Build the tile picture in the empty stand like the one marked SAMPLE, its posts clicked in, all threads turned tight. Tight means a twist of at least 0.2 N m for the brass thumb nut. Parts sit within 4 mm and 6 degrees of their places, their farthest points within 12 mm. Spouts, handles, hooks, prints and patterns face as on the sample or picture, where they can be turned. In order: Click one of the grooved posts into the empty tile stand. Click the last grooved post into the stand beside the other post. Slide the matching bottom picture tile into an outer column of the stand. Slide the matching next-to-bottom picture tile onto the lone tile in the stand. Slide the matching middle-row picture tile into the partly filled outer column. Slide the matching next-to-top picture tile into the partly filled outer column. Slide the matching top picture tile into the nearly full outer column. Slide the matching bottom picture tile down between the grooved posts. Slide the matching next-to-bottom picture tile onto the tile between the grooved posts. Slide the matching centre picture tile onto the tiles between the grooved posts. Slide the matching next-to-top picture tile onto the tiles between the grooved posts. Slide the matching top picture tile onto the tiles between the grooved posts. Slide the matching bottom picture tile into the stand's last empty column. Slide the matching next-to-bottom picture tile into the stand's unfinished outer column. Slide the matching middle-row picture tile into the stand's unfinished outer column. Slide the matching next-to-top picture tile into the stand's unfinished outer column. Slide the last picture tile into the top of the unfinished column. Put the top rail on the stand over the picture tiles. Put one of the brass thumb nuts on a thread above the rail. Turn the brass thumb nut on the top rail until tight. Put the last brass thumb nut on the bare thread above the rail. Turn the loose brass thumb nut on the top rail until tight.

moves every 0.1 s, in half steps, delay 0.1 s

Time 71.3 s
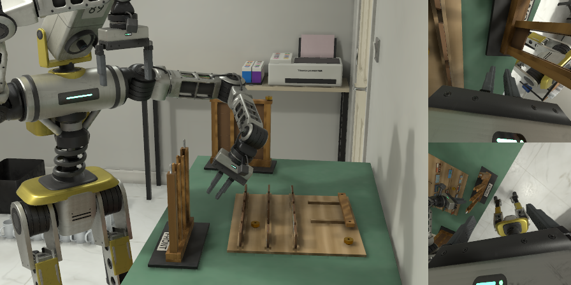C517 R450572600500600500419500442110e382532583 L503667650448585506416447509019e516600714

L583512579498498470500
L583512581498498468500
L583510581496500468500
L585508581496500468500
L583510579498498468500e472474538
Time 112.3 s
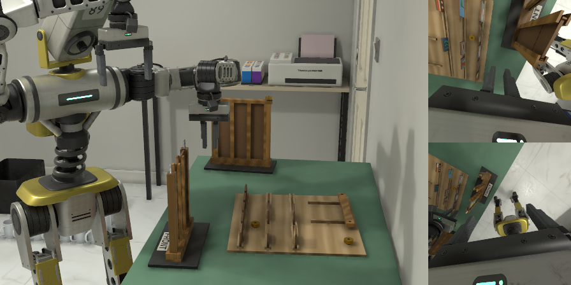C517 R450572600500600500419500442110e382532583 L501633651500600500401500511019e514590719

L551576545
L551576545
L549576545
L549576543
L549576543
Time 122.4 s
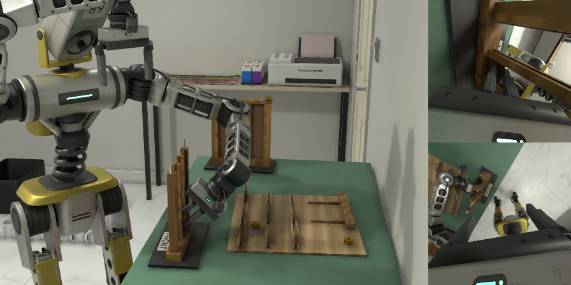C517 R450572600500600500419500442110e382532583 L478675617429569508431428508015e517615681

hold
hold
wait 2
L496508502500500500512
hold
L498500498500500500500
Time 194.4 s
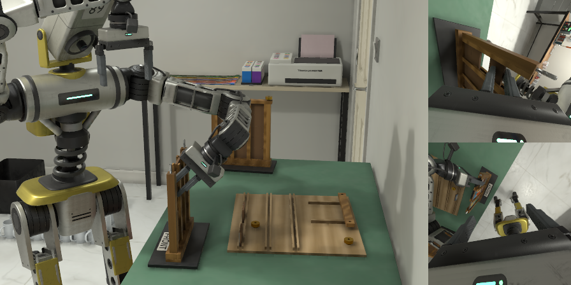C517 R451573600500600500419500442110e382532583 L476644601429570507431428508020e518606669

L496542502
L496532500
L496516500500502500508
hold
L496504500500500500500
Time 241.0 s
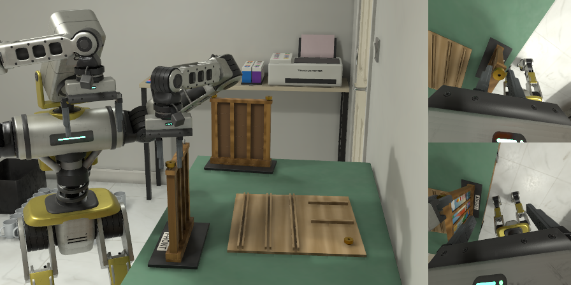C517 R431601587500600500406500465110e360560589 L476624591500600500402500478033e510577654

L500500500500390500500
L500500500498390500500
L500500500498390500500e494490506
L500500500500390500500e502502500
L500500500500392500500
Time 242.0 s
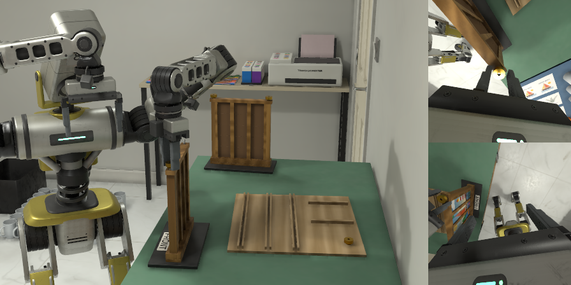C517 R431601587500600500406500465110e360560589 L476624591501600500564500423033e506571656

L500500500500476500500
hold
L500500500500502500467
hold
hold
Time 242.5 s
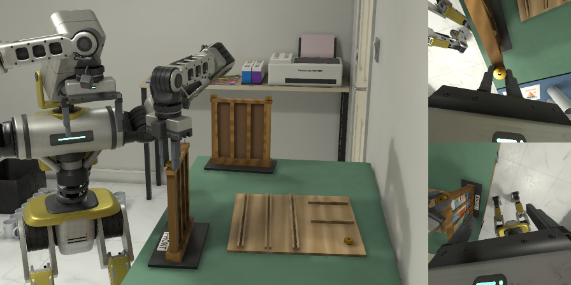C517 R431601587500600500406500465110e360560589 L476624591501600500578500437026e505570657

hold
L500500500500506500500
L500500500500544500500
L500500500500584500500
L500500500500602500500
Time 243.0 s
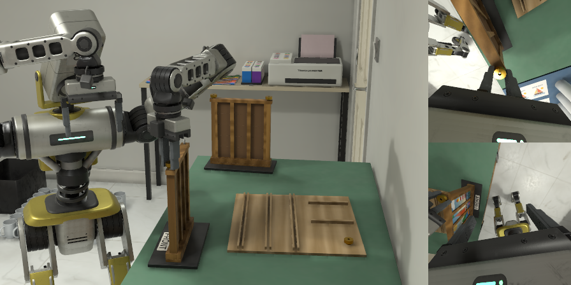C517 R431601587500600500406500465110e360560589 L476624591501600500561500421025e506571656

L502500500500604500500
L502500498500604500500e512518493
L502500498500606500500
L502500498500606500500
L502500498500604500500
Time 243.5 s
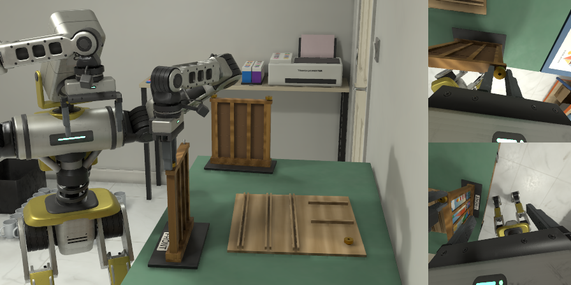C517 R431601587500600500406500465110e360560589 L476625591500600500478500402025e510577654

L502500498500604500500e507516490
L502500496500606498500
L502500496500606498500
L500500496500606500500
R500500498 L500500496500606500500e503512492
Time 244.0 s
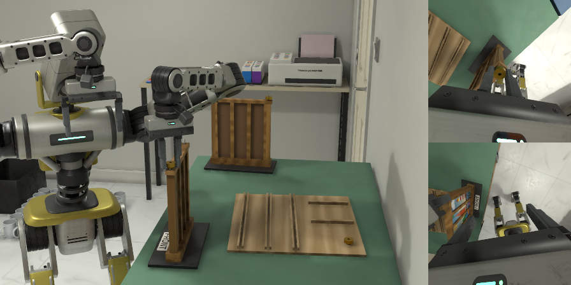C517 R431601587500600500406500465110e360560589 L476625591500600500403500474025e513582652

L500500496500606498500
L500500496500604498500
L500500496500604500500
L498500496500606500500e503512492
L498500496500606500500
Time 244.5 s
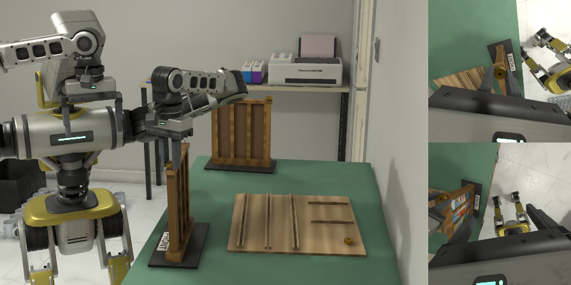C517 R431601587500600500406500465110e360561589 L476625591500600500419500558025e514587650

L498498496500606500500
L498498496500606500500
L498498498500606500500e502508494
L498498498500606500500
L498498498500606500500
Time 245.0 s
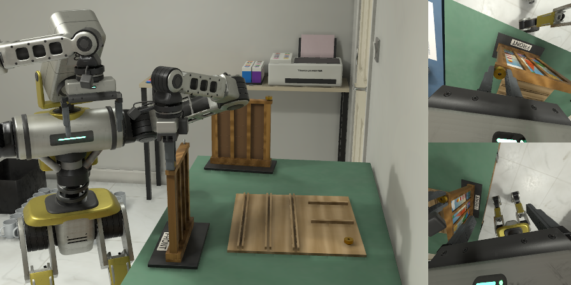C517 R431601587500600500406500465110e360560589 L476625591501600500514500599025e515591648

L498498498500606500500e498498498
L498498498502604500500
L498498500502604500500e500502496
L498498500500606500500e498494500
L498498500500606500500
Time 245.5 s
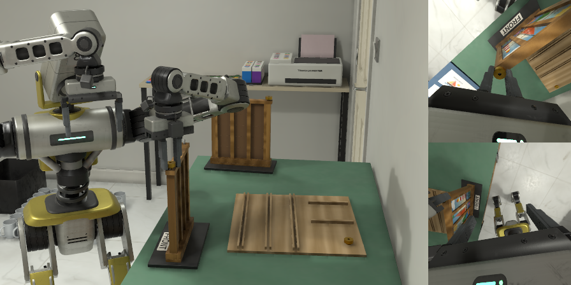C517 R431601587500600500406500465110e360560589 L476625591500600500586500552025e516592647

L498498500500606500500e500504496
L498498500500598498500
L500498500500562498500
hold
L500498500500504500500
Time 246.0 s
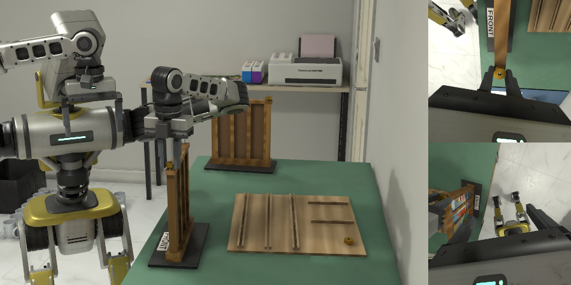C517 R431601587500600500406500465110e360560589 L476625591500600500595500469025e516593646

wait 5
L500496500
hold
hold
L500496500500500500510
L500496500500500500508
hold
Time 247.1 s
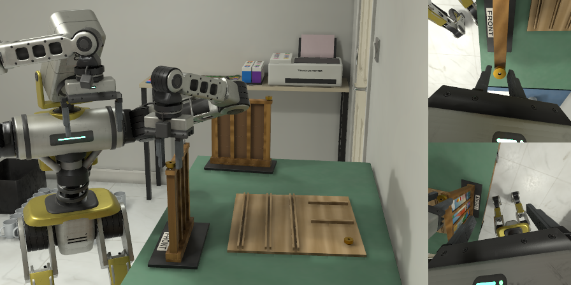C517 R431601587500600500406500465110e360560589 L476624591500600499594500467035e516593646

hold
L500502500502476500500
L500502500500432500500
L500500500500400500500e497482510
L500500502500392500500
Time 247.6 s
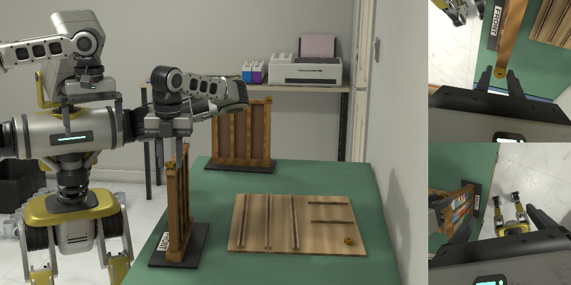C517 R431601587500600500406500465110e360560589 L476624591500600500600500500033e516593646

L500500500500390500500
L500500500500390500500e497486508
L500500500500390500500
L500500500498390500500
L500500500498390500500e495482510
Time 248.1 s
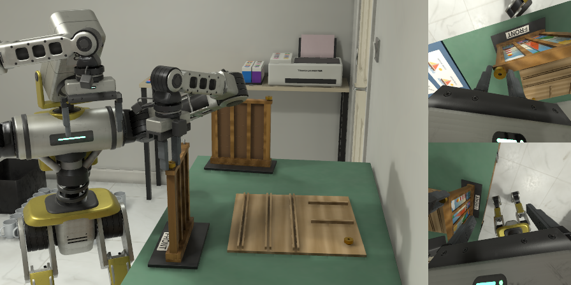C517 R431601587500600500406500465110e360560589 L476624591500600500560499580033e515588648

L500500500500390500500
L500498500500392500500
L500500500500392500500e493482510
L500500500498390500500
L500498500498390500500
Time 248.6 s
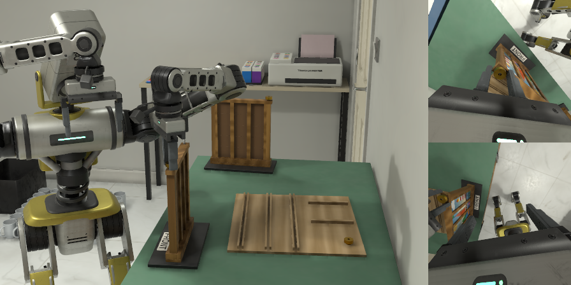C517 R431601587500600500406500465110e360560589 L476624591501600500453500589033e513584651

L500500500500390500500e491480509
L500500500500390500500
L500500500500390500500
L500500500498392500500e491480509
L500500500498392500500
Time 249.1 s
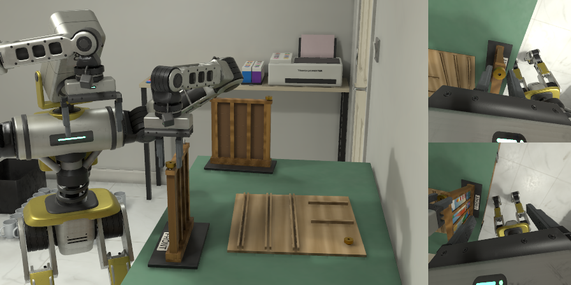C517 R431601587500600500406500465110e360561589 L476624591500600500400500505033e511579653

L498500500500390500500
L500500500500390500500e483476509
L500500500500390500500
L500500500500390500500e494492504
L500500500498390500500e502502500
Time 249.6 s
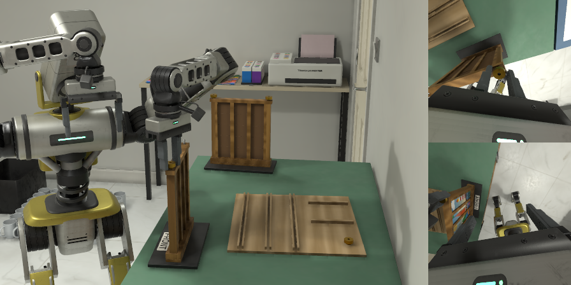C517 R431601587500600500406500465110e360561589 L476624591501600500444500417033e507573656

L502500500500390500500e502502500
L500498500500392500500e502502498
L500500500500392500500
L500502500498390500500
L500500500500414500500
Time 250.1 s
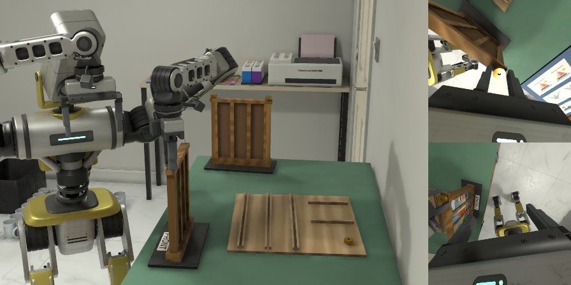C517 R431601587500600500406500465110e360560589 L476624591500600500541500409033e507573656

L500498500500458500500
hold
L500500500
L500500500500502500467
hold
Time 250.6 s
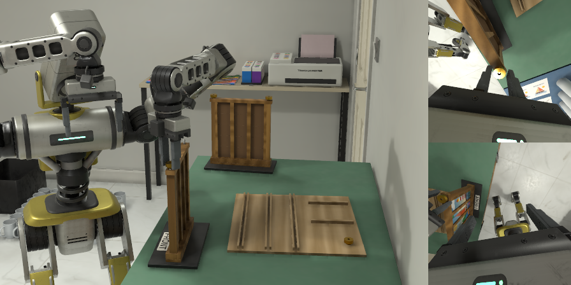C517 R431601587500600500406500465110e360560589 L476624591501600500566499425032e505570657

hold
hold
L500500500500524500500
L500500500500566500500
L500500498500594500500
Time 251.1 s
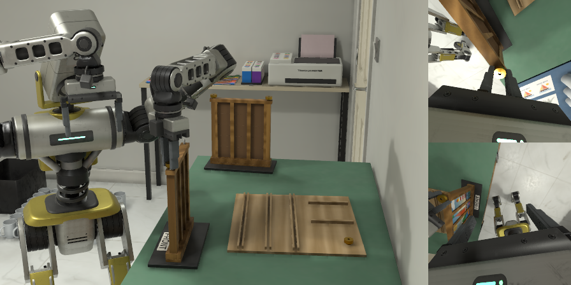C517 R431601587500600500406500465110e360560589 L476624591500600500554500416024e506571656

L500500498500604500500
L500500498500606500500
L500500498500604500500
L500500498500604500500e507516492
L500500498500606500500
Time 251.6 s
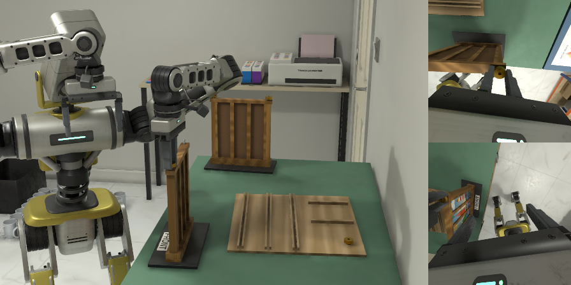C517 R431601587500600500406500465110e360560589 L476624591500600500462500408024e510578654

L500500498500606500500
L500500498500606500500
L500500498500606500500e505514492
L500500498500606500500
L500500498500604500500
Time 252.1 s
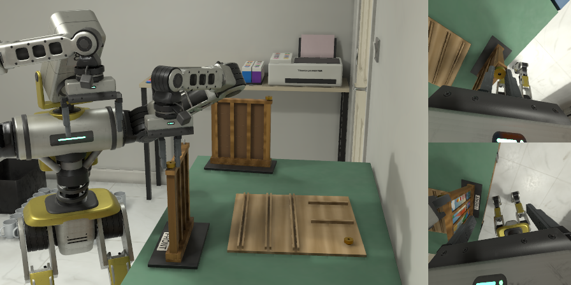C517 R431601587500600500406500465110e360561589 L476624591500600500404500472024e513582652

L500500498500604500500
L500500498500606500500e503510492
L500500498500606500500
L500500498500606500500
L500500498500606500500
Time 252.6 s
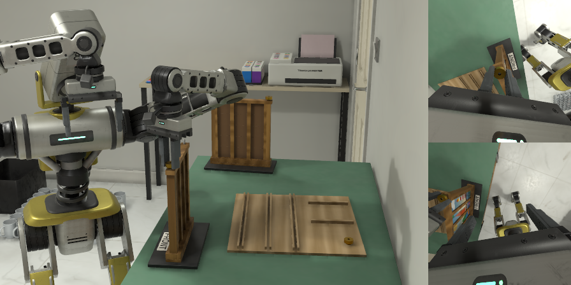C517 R431601587500600500406500465110e360560589 L476624591500600500430500572024e514586650

L500500498500606500500e503512492
L500500498500606500500
L500500498500604500500
L500500498500604500500
L500498498500606500500e498498498
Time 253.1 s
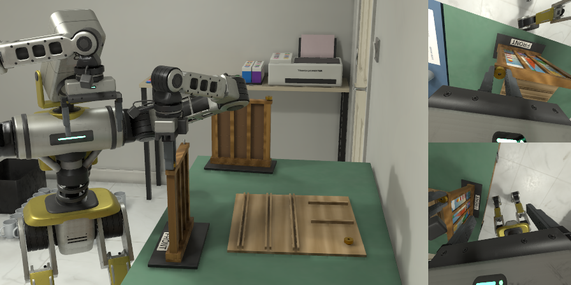C517 R431601587500600500406500465110e360560589 L476624591500600500521500598024e516591647

L500498498500606498500e496490502
L500498498500606498500
L500498498500606500500e498498498
L500498498502606500500e496492500
L500498498500606498500
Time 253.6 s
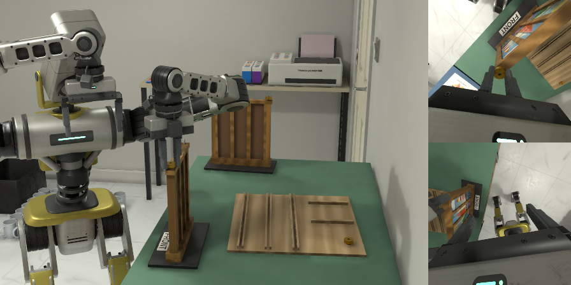C517 R431601587500600500406500465110e360560589 L476624591500600500594500535024e516591647

L500498498500606498500
L500498498500604500500e501510492
L500498498500582500500
L500498498500540500500
hold
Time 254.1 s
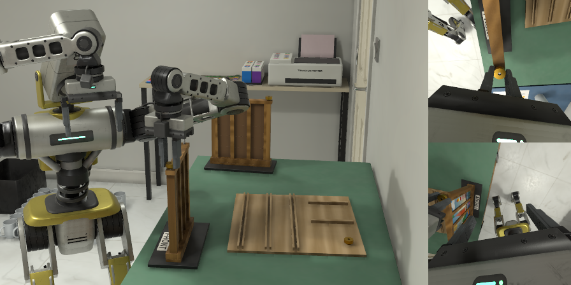C517 R431601587500600500406500465110e360560589 L476624591500600500590500455024e516594646

hold
L500498498500500500510
hold
hold
hold
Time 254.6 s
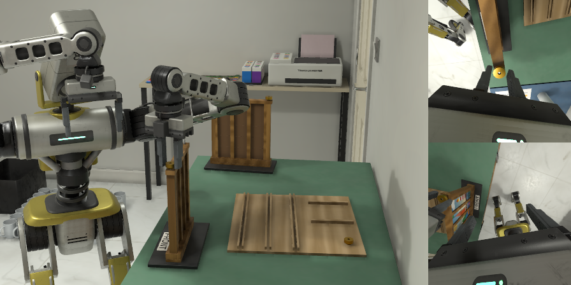C517 R431601587500600500406500465110e360560589 L476624591500600500587500451034e516594645

L500500500500492500500
L500500500500454500500
L500500500500412500500
L500500500500394500500e497482510
L498500500500392500500
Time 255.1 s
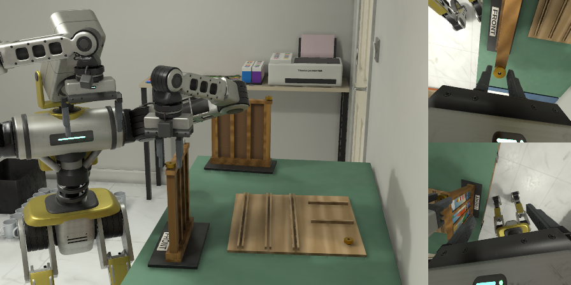C517 R431601587500600500406500465110e360560589 L476624591500600500600500493034e516593646

L498500500498390500500
L500500500498390500500e497484510
L502500500500390500500
L500500502500390500500
L500500500500390500500e495484510
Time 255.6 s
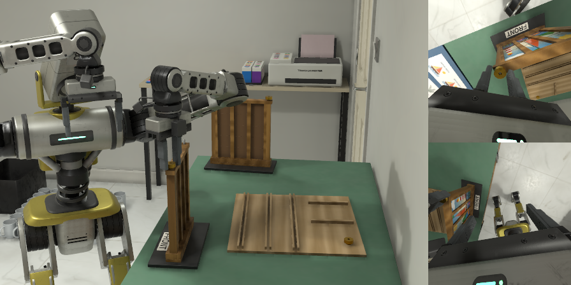C517 R431601587500600500406500465110e360560589 L476624591501600500566500575034e515588648

L500500500498390500500
L500500500498392500500
L500500500500392500500e495482508
L500500500500390500500
L498498500498390500500
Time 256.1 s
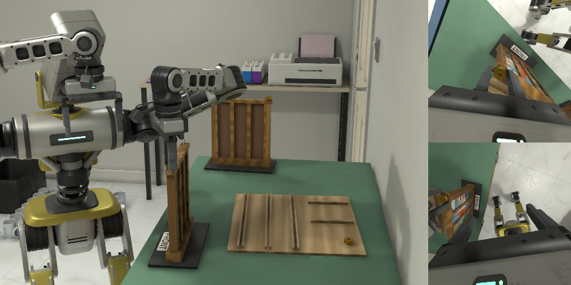C517 R431601587500600500406500465110e360560589 L476624591501600500460500592034e513584651

L500500500498390500500e491482511
L500500500500390500500
L500500500500390502500
L500500500498392500500e491478511
L500500500500392500500
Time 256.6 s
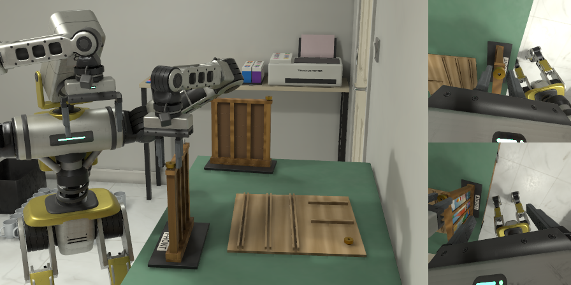C517 R431601587500600500406500465110e360561589 L476624591500600500403500523034e511580653

L500498500500390500500
L500500500500390500500e485478511
L500500500500390500500
L500500500498390500500e492490504
L500500500498390500500
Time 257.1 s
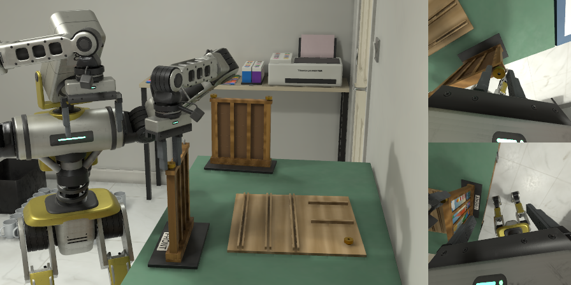C517 R431601587500600500406500465110e360561589 L476624591500600500430500428034e507573655

L500500500500392500500e500500500
L500500500500392500500e502502496
L502500500500390500500e504504498
L500500500500398500500
L500500500500436500500
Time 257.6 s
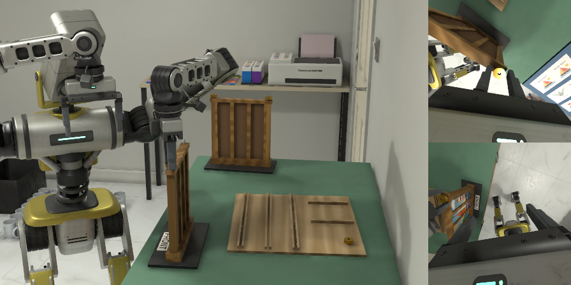C517 R431601587500600500406500465110e360560589 L476624591501600500534500406034e507573656

L500500500500476500500
L500500500
L500500500500500500467
hold
hold
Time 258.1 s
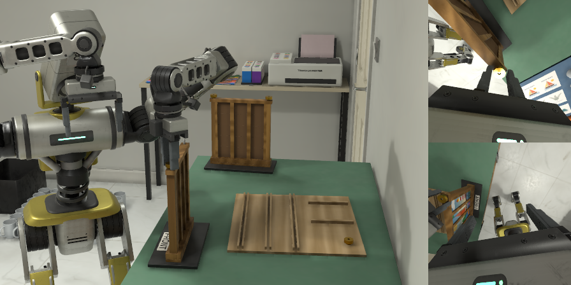C517 R431601587500600500406500465110e360560589 L476624591501600500552500415032e507572656

hold
L500500500500508500500
L500500500500546500500
L500500500500588500500
L502500498500606500500
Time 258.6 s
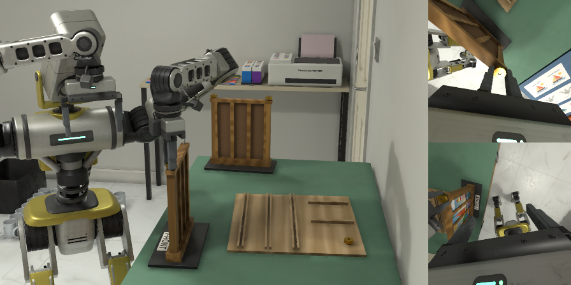C517 R431601587500600500406500465110e360560589 L476624591501600500530500405025e507573656

L502500498500608500500e511518491
L502500498500610500500
L502500498500610500500
L502500498500610500500
L500500498500610500500e507516492
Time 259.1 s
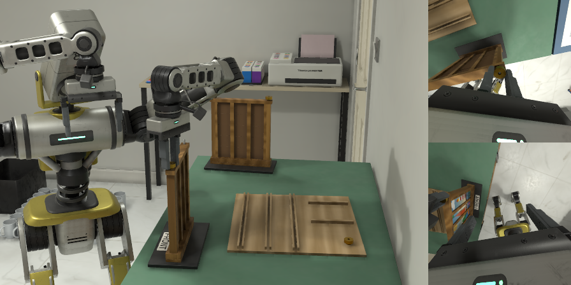C517 R431601587500600500406500465110e360560589 L476624591500600500434500425025e511579653

L500500496500610500500
L500500496500608500500
L500500496500608500500
L500500496500610500500e503512492
L500500496500610500500
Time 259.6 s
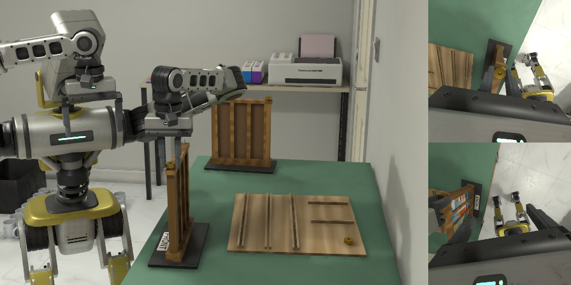C517 R431601587500600500406500465110e360560589 L476624591500600501401500517025e514584651

L500500496498610500500
L498500496498610500500
L498500496500610500500e503512492
L498500496500610500500
L498498498500610500500
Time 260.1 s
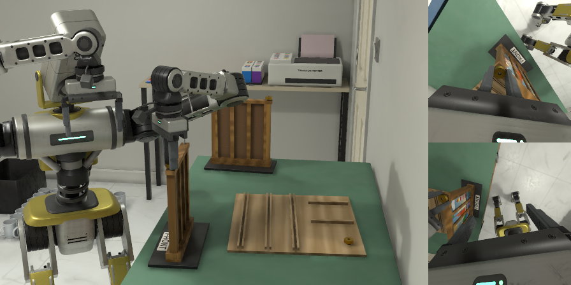C517 R431601587500600500406500465110e360560589 L476624591501600500454500589025e515588648

L498498498500610500500
L498498498500610502500e502510494
L498498498500610502500e498496502
L498498498500610500500
L498498498500610500500e500504494
